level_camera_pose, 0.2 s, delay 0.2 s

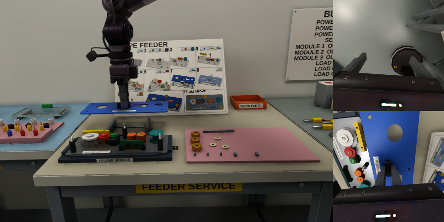R -135 209 730, 0 100 1, 2 -1 100, 13. L -429 150 269, 0 100 0, 65 0 76, 110. Base. Camera 307, -1 31 95, 100 4 0
R466552433500600501502499600013 L393537317500600500565500576110 B500500500

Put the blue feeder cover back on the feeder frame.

R466551405500600500502500600000
